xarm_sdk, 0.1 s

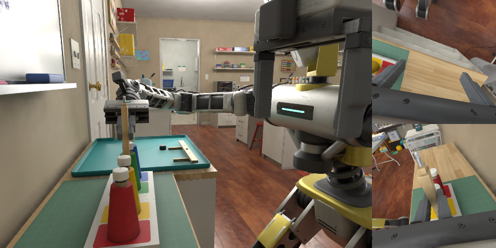R 505 -86 185, 13 90 -42, 99 -14 0, 13. L 340 253 269, 0 0 -100, 0 100 0, 110. Base. Camera 535 459 304, -30 -94 -18, -95 31 0
right.set_servo_cartesian([505.3, -86.5, 185.4, 180.0, -64.9, 81.9])
right.set_gripper_position(102)
left.set_servo_cartesian([340.2, 252.8, 268.8, 180.0, 0.0, -180.0])
left.set_gripper_position(850)
base.move(0.0, 0.0, 0.0)

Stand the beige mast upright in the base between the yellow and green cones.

right.set_servo_cartesian([505.0, -87.4, 183.0, 180.2, -64.5, 81.7])
right.set_gripper_position(0)
left.set_servo_cartesian([340.1, 252.8, 268.9, 180.0, 0.0, -180.0])
